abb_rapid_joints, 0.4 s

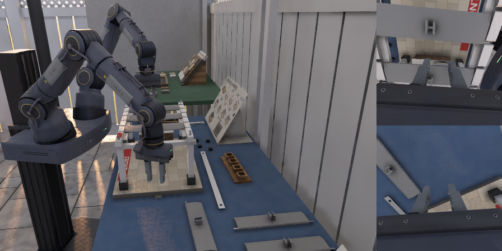R joints -3 49 -29 77 3 52 78, 551 -341 925, 0 1 -100, -99 11 0, 34. L joints -6 25 24 107 -31 65 -27, 396 91 1062, -1 1 -100, -96 -29 0, 34. Torso joints 576. Base. Camera 827 -1153 1428, -19 92 -35, 98 19 -2
T_ROB_R: MoveAbsJ [-2.8,48.7,-29.1,77.1,3.3,52.3,77.9], vmax, fine, tool0;
T_ROB_R: g_MoveTo 33.8;
T_ROB_L: MoveAbsJ [-6.3,24.6,24.2,107.0,-30.7,65.1,-27.0], vmax, fine, tool0;
T_ROB_L: g_MoveTo 33.8;
Set_torso [576.1];
Set_base [0.0,0.0,0.0];

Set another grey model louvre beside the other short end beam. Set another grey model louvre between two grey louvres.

T_ROB_R: MoveAbsJ [-0.7,50.5,-28.9,75.4,4.0,51.5,77.3], vmax, fine, tool0;
